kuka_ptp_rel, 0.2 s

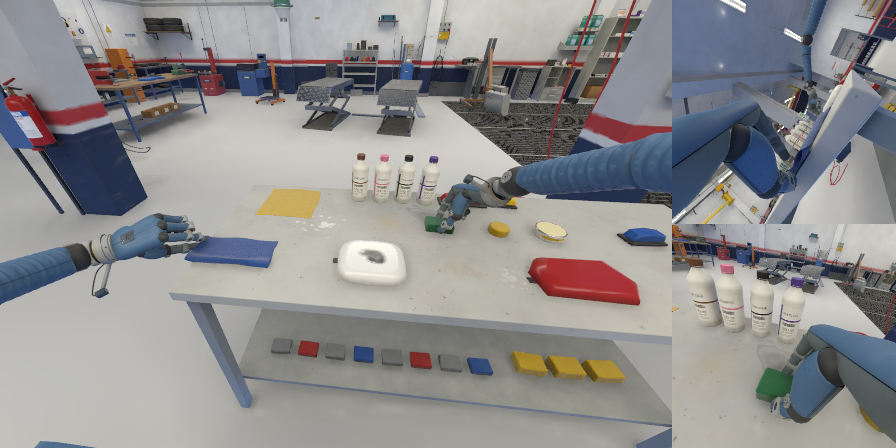R joints 106 26 31 58 -24 -17 7, 951 -306 35, 4 37 -93, 99 -10 0, 32, tips 26 34 199, 27 116 200, 11 69 120, -18 64 106. L joints 54 63 103 49 10 -76 -145, 741 552 37, 68 -53 -51, 0 69 -72, 18, tips 26 -37 198, 30 -93 200, 11 -70 119, -18 -65 106. Torso joints 288. Camera 110 12 589, 81 8 -58, 10 -99 0

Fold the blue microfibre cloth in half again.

R: PTP_REL {A1 0.10, A2 0.00, A3 -0.04, A4 0.03, A5 0.00, A6 -0.05, A7 0.04}
R: GRIP(4.1)
R: SET_thumb({thumb_x 1.4, thumb_y 16.2, thumb_z -3.9})
R: SET_index({index_x 2.1, index_y -16.7, index_z -3.9})
R: SET_middle({middle_x 0.3, middle_y -0.7, middle_z -4.3})
R: SET_ring({ring_x 0.0, ring_y 0.3, ring_z -4.6})
L: PTP_REL {A1 -0.76, A2 0.01, A3 1.32, A4 0.53, A5 -0.73, A6 0.48, A7 0.19}
L: GRIP(15.9)
L: SET_index({index_x 0.0, index_y 3.1, index_z 0.1})
SET_torso({t1 -1.1})
